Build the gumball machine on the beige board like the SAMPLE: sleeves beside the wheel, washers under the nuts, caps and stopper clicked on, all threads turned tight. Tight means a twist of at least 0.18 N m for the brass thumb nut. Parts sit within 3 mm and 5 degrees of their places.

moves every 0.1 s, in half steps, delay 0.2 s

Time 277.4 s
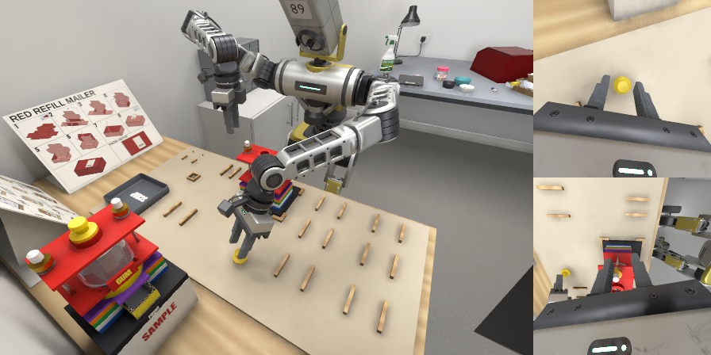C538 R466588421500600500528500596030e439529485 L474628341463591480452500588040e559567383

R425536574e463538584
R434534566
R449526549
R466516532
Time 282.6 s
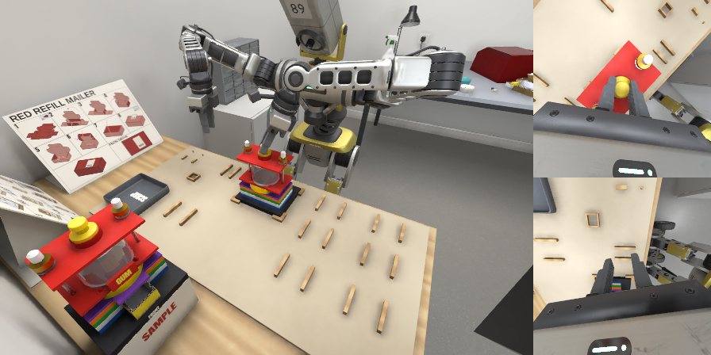C538 R444599443500600500528500596030e425542513 L490595401457591500501500600021e584541385

hold
L500502500500500490500
L503504500501500476500
L504506501499500464500
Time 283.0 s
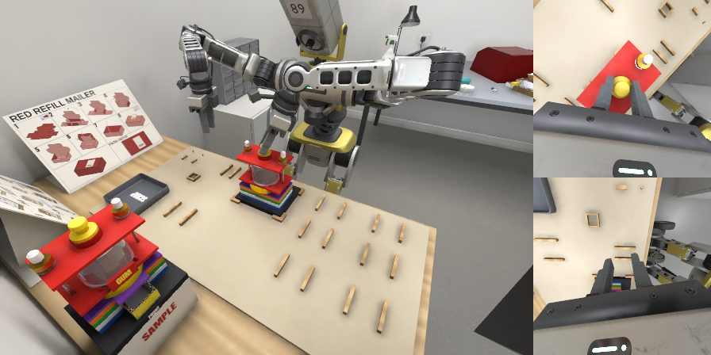C538 R444599443500600500528500596030e425542513 L490595401458591500501500600028e584541385

L504506501500500460500
L507506500500500460500
L507506500500500460500
L506504499500500470500e451490523
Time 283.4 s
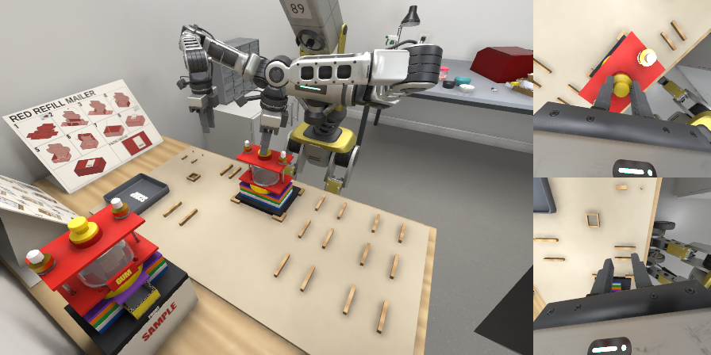C538 R444599443500600500528500596030e425542513 L491595401483598500501500600028e573539388

L503502500499500484500
hold
hold
L500500500502500501487
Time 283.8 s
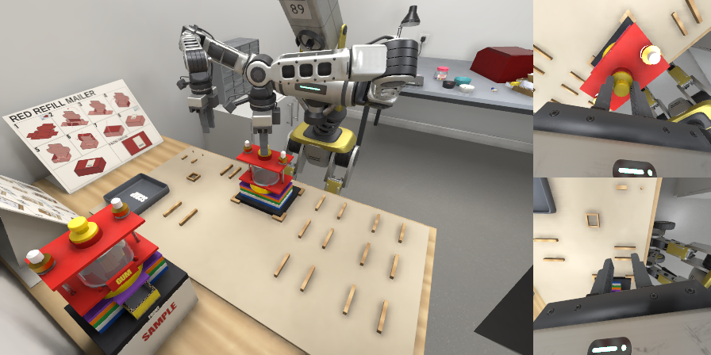C538 R444599443500600500528500596030e425542513 L492596401501600500501500600028e563537392

hold
hold
hold
L500502500
